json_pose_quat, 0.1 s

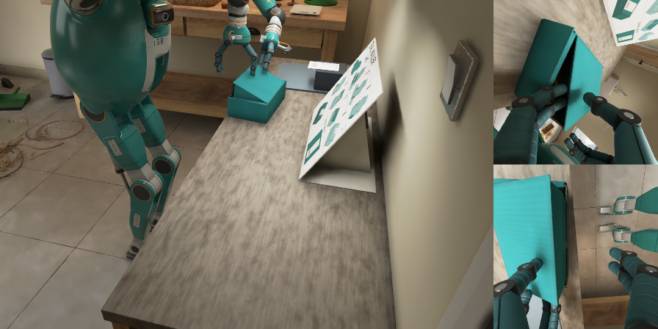R 399 10 922, -2 1 -100, -100 4 2, 100, tips 0 -59 145, 12 58 147, -12 58 147. L 482 81 905, -1 -83 -56, 36 -53 77, 24, tips 0 20 145, 12 -21 147, -12 -21 147. Base. Camera 721 -1191 1383, -18 80 -57, 97 24 2
{"right": {"position": [0.399, 0.010, 0.922], "rotation": [0.003, 0.694, -0.720, -0.008], "gripper": 0.100, "thumb": [0.000, -0.059, 0.145], "index": [0.012, 0.058, 0.147], "middle": [-0.012, 0.058, 0.147]}, "left": {"position": [0.482, 0.081, 0.905], "rotation": [0.458, 0.870, 0.160, -0.089], "gripper": 0.024, "thumb": [0.000, 0.020, 0.145], "index": [0.012, -0.021, 0.147], "middle": [-0.012, -0.021, 0.147]}, "base": [0.000, 0.000, 0.000]}

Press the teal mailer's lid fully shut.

{"right": {"rotation": [0.004, 0.694, -0.720, -0.009], "gripper": 0.099, "thumb": [0.000, -0.057, 0.145], "middle": [-0.012, 0.058, 0.146]}, "left": {"position": [0.485, 0.107, 0.907], "rotation": [0.459, 0.869, 0.159, -0.088], "gripper": 0.022, "index": [0.012, -0.020, 0.147], "middle": [-0.012, -0.018, 0.146]}}
